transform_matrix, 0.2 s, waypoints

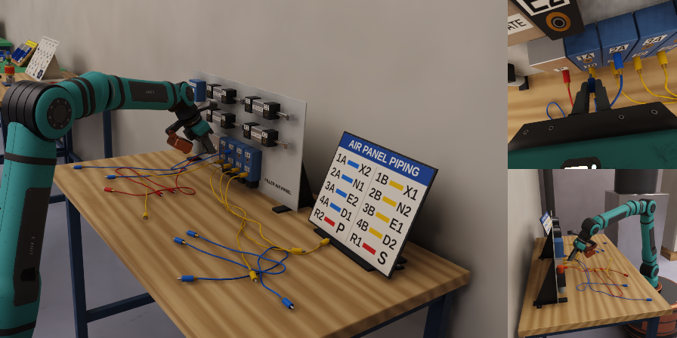R 706 510 120, 53 12 -84, 21 -98 0, 12. Base. Camera 193 -1059 617, 38 87 -32, 92 -38 5
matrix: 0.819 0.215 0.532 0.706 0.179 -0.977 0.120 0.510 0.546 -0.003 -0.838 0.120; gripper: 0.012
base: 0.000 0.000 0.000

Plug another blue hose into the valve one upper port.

matrix: 0.820 0.215 0.531 0.708 0.180 -0.977 0.118 0.509 0.544 -0.001 -0.839 0.117; gripper: 0.000
